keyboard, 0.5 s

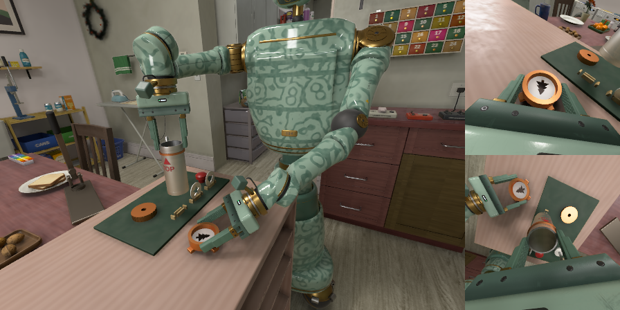R -162 165 502, -1 100 -4, -99 -1 -14, 56. L -87 354 394, -88 42 -20, -22 0 98, 71. Base. Camera 379, -2 38 93, 100 6 0

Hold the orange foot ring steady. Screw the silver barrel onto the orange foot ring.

R> d65 f30 s85 k2 q26 j2 x10 L> x10
